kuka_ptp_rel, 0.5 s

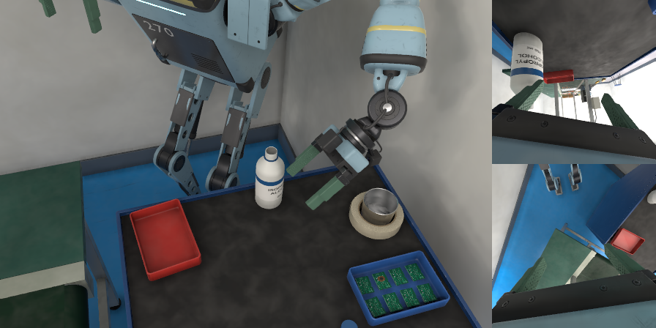R joints 158 6 -91 74 -51 103 -108, 432 14 1227, 0 0 -100, 0 100 0, 110. L joints 31 133 -49 108 33 41 41, 422 525 1012, 67 -44 -60, 70 65 29, 110. Torso joints 397. Camera 978 713 1699, -59 -33 -74, -49 87 0

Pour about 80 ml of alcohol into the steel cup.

R: PTP_REL {A1 -0.06, A2 0.00, A3 -0.03, A4 0.03, A5 -0.02, A6 -0.05, A7 0.00}
L: PTP_REL {A1 0.41, A2 1.91, A3 -4.02, A4 -0.30, A5 -9.11, A6 14.69, A7 7.44}
